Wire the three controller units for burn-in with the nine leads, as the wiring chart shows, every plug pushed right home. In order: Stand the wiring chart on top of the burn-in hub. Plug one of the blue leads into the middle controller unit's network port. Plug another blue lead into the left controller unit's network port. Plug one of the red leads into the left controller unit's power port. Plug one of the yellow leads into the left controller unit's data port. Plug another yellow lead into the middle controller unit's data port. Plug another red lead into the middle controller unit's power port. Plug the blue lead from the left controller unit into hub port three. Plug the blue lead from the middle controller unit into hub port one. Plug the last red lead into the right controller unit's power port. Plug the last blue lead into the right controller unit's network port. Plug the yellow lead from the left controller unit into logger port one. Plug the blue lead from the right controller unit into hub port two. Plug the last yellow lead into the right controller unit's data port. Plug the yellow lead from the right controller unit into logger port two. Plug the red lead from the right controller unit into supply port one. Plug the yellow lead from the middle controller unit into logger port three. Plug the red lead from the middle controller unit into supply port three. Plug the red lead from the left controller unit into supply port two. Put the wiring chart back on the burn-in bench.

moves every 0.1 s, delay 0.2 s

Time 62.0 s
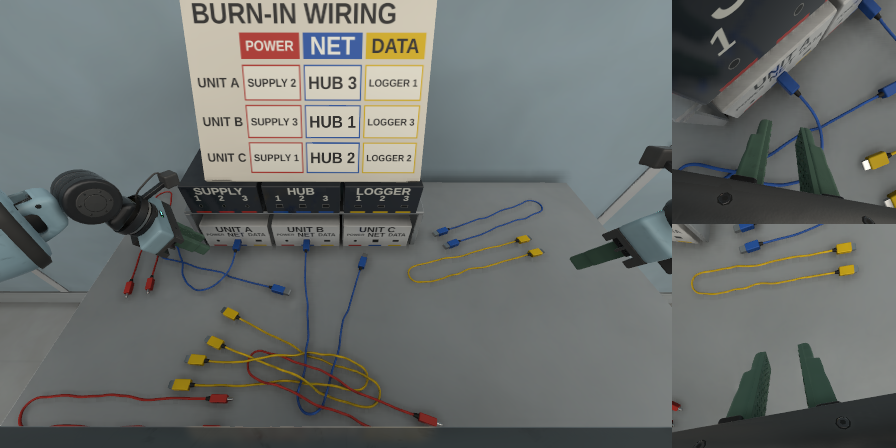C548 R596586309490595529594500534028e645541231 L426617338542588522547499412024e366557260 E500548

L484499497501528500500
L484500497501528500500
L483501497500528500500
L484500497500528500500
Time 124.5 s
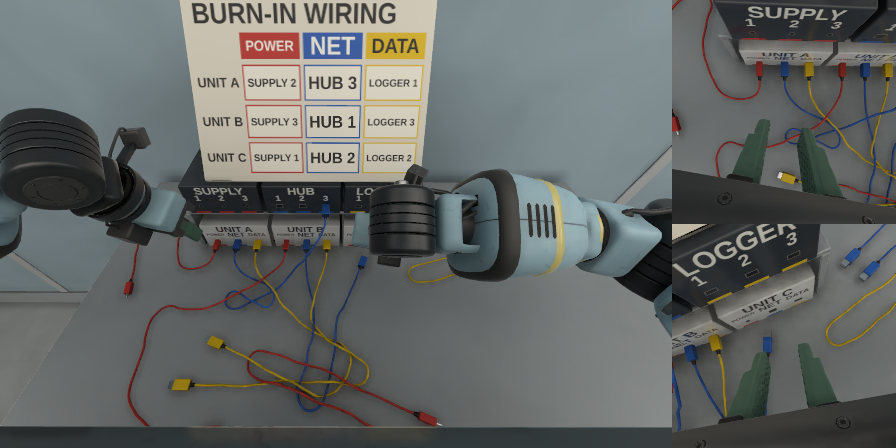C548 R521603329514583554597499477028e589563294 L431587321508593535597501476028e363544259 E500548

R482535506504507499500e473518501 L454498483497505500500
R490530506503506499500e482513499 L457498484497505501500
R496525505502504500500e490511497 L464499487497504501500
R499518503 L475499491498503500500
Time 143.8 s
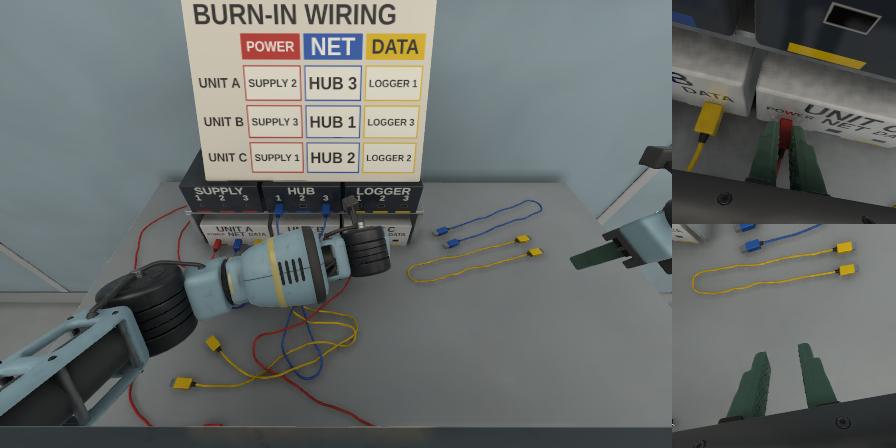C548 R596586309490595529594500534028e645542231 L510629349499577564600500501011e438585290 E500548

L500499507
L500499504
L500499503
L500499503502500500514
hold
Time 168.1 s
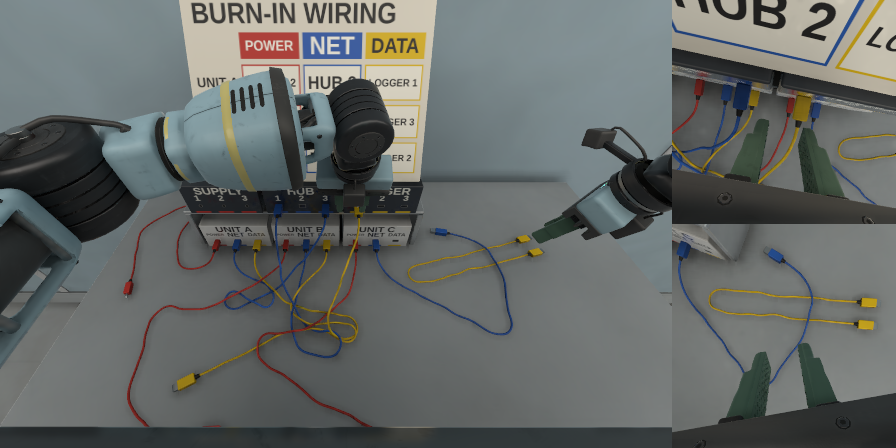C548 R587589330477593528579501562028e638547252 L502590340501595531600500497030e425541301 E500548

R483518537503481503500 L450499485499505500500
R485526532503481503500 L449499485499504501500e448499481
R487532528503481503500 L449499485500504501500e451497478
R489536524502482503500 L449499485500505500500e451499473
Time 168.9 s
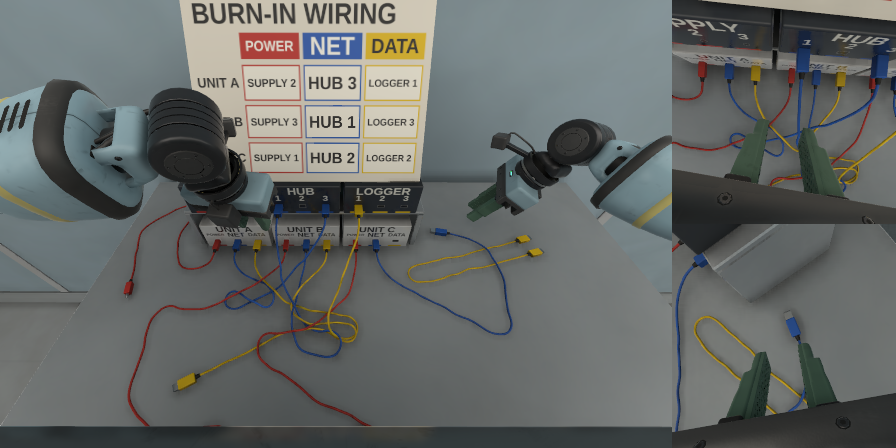C548 R574611358455588515532500595028e618562277 L458588327506595530598500483030e381542281 E500548

R496520503501494501500 L450498485500505501500
R498513501501497500500 L450498485500504501500
R500509500500498500500 L450498485499504500500
R500504500 L450499485499505500500
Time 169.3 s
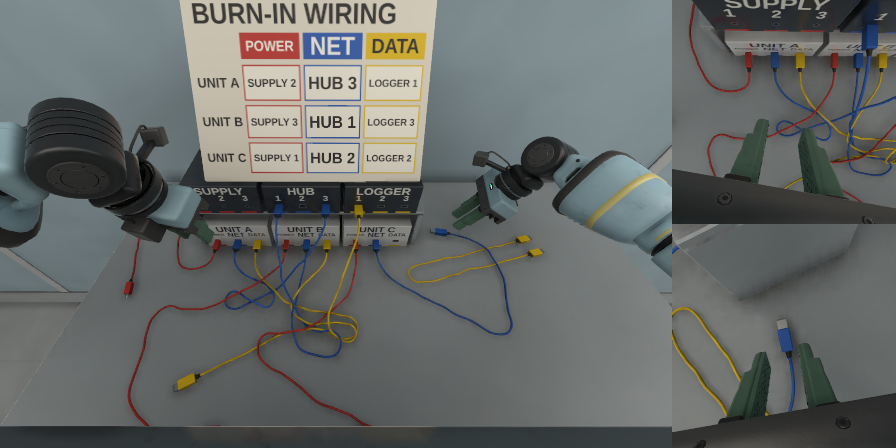C548 R571622361451587510520500598028e612566280 L436587320508595530597500475030e365542261 E500548

L451499486500504500500
L455499487500504500500
R500500500 L462499489500504500500
L473499492
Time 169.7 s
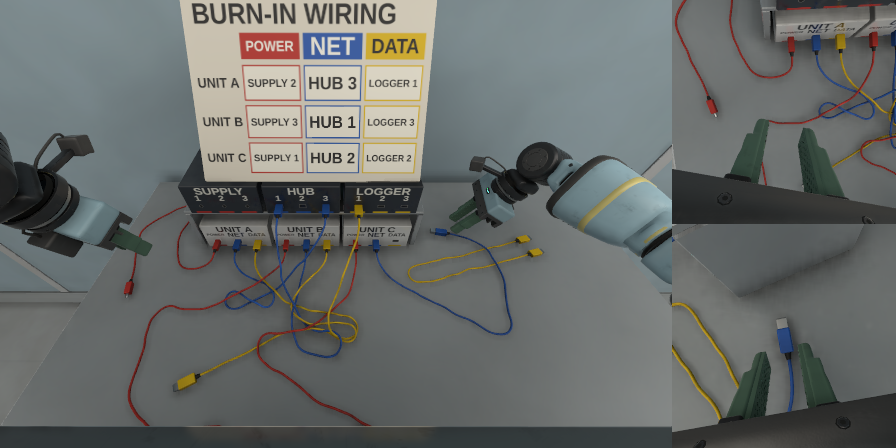C548 R572624361451586510519500598028e611567281 L414587313510595529595500469030e356542240 E500548

L482499495500501501500
L491500498
hold
hold
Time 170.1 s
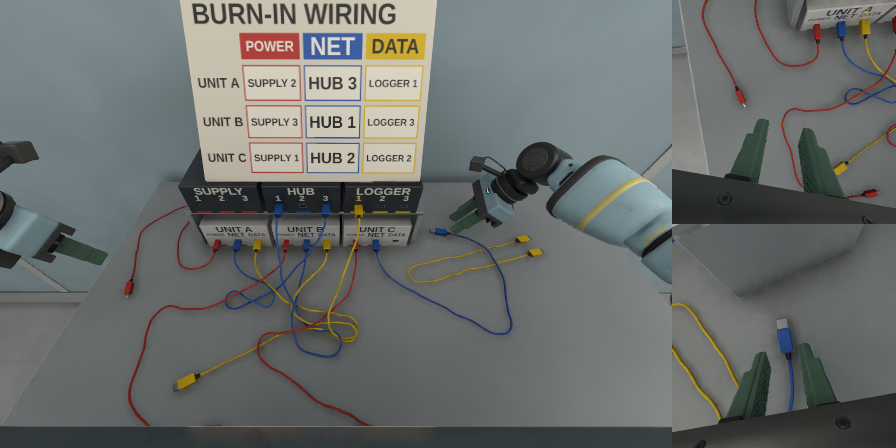C548 R571624361451587510519500598028e611567281 L403586310510595529594500466030e354541231 E500548

hold
R499503501
R498507501500501500500
R495512501
R494515502500501500500
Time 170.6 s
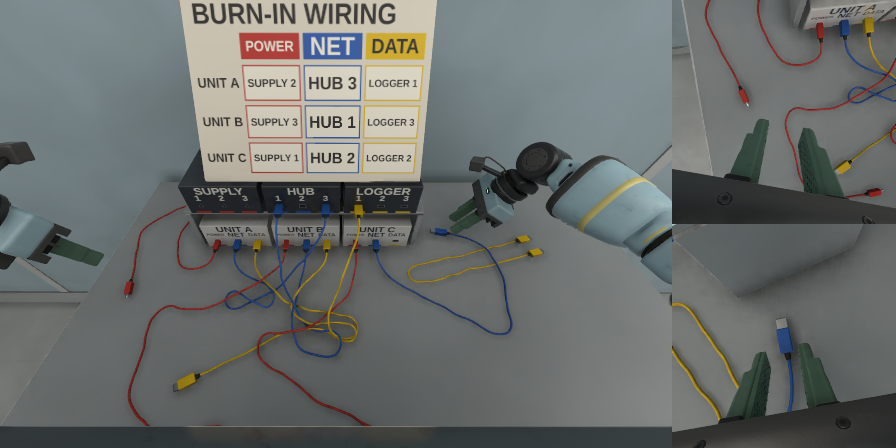C548 R571625361451587510520500598028e611567281 L403586310510595529594500466030e354541231 E500548

R493515502
R494513501
R496509501e498501502
R497506501e499499502
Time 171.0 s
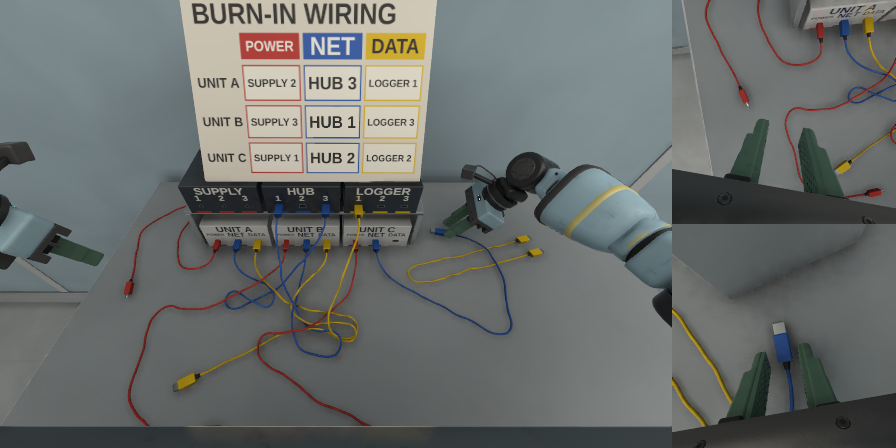C548 R568631362451586510521500598028e608570282 L403586310510595529594500466030e354541231 E500548

Re499500500
hold
hold
hold
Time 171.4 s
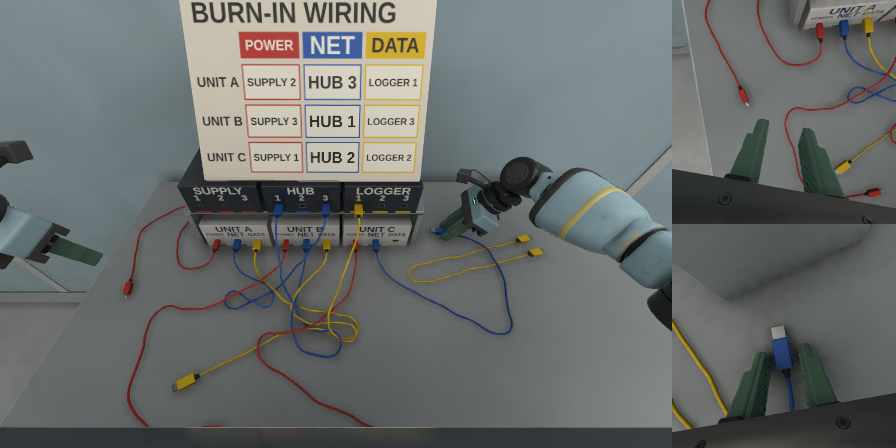C548 R568632362451587510521500598028e607570283 L403586310510595529594501466030e354541231 E500548

R499502500500500500472
hold
hold
hold
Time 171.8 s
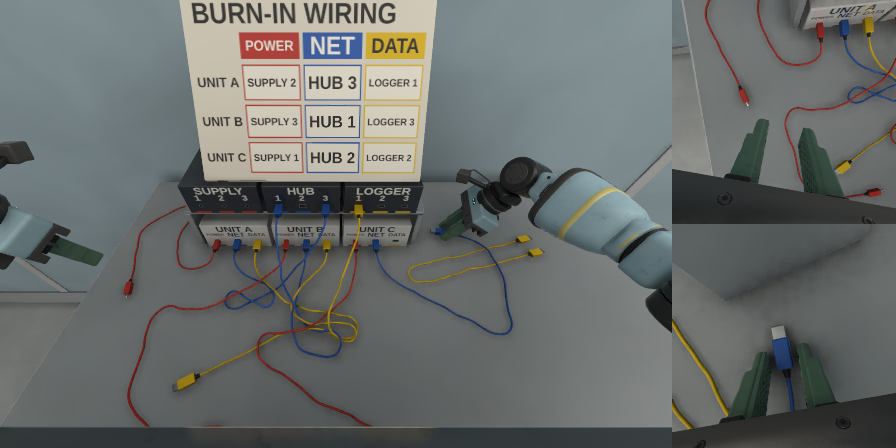C548 R568632362451587510521500598015e607570283 L403586310510595529594500466030e354541232 E500548

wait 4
R499498500
R499493500500501500500
R499484497500503500500
R500476492500504500500
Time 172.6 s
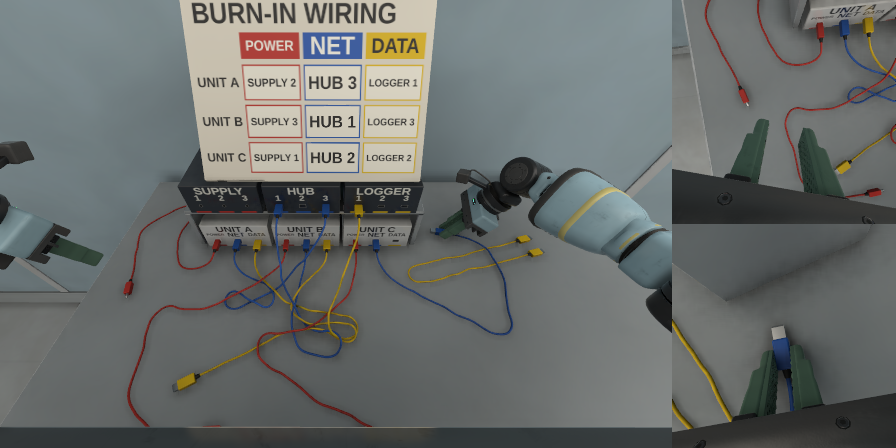C548 R567631362451587511521500598014e608569282 L403586310510595529594500466030e354541231 E500548

R500469487500507500500
R498464482500509500500
R497462478500511501500
R497462476500512501500e526481479
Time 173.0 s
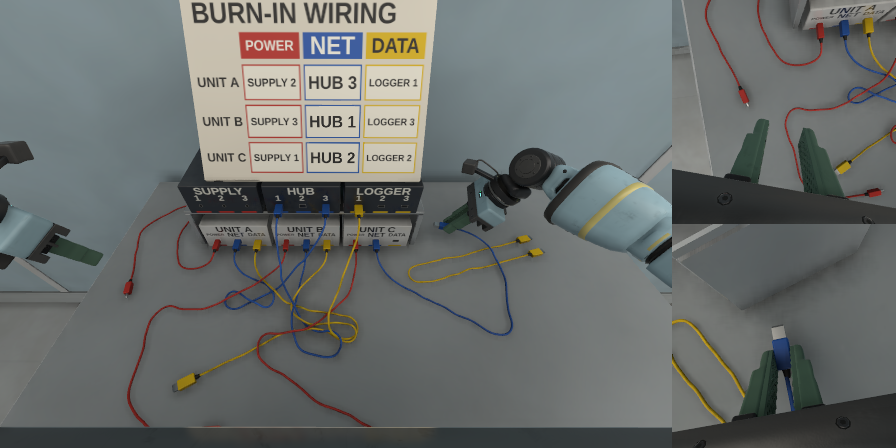C548 R567620358453587515530500596014e618564276 L403586310510595529594500466030e354541231 E500548

R497462476500512501500e523480480
R496463476500512501500
R491469475499512500500
R485473475499512500500
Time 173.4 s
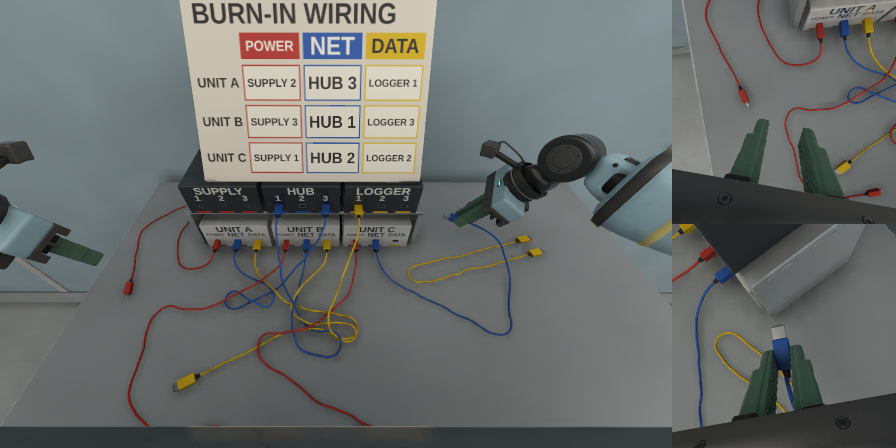C548 R566603347456586524547499588014e628557267 L403586310510595529594500466030e354541231 E500548

R477481474500512500500
R470487474500512501500
R466491474500512501500
R464492474500512501500
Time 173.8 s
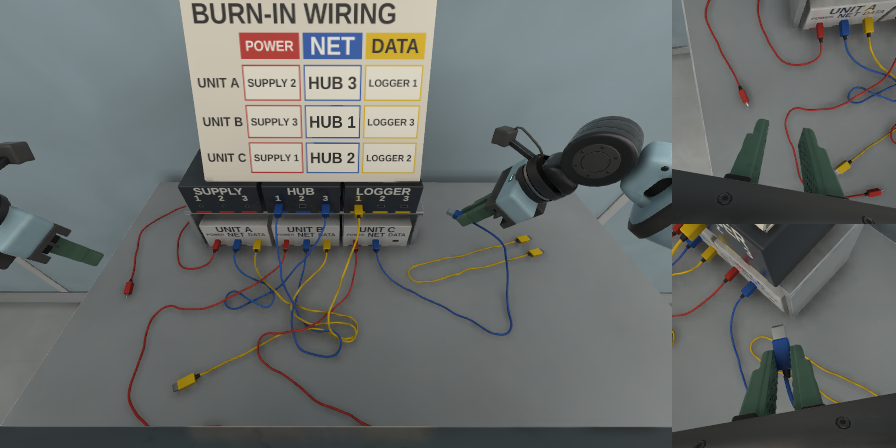C548 R555592334462586533564499577014e631554264 L403586310510595529594500466030e354541231 E500548

R464493473499512500500e488498517
R464493474499512500500
R462494478500512501500
R460496483500512501500
